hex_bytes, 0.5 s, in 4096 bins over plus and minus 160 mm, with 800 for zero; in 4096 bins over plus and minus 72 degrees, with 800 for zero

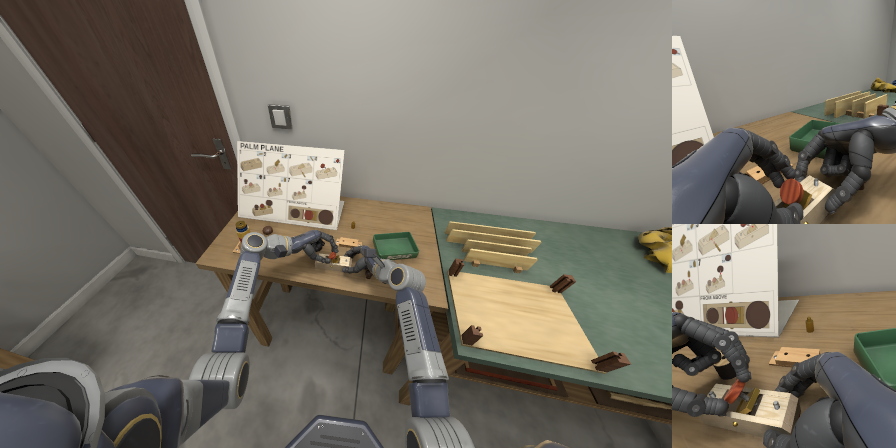R 36 604 448, -71 69 14, 19 -1 98, 32, tips 16 25 124, 24 72 125, 7 73 125, -10 43 56, -22 41 51. L -18 568 460, 69 71 -12, -52 39 -76, 23, tips 15 -28 124, 24 -67 125, 6 -66 125, -10 -40 57, -22 -40 52. Base. Head 6 43. Camera 625, 0 68 73, 100 0 0

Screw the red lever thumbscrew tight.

8017FC7FD800800800D3280080080080080080080080080080080080080080080080D7FC7FA804806291C1980080080080080E800800800800800800800800800800800800800800800
